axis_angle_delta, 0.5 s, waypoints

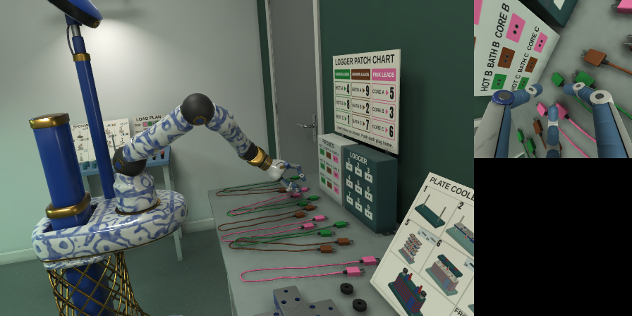R 673 21 73, 76 -5 -65, -65 4 -76, 39, tips 0 -28 147, 24 14 147, -24 14 147. Base. Camera 257 -1191 547, 14 95 -26, 98 -18 -10

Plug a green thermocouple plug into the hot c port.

position: 5.3 -0.6 -4.6; rotation: 0.08 0.97 -0.24 6.0; index: 0.0 0.0 0.0; middle: 0.0 0.0 0.0
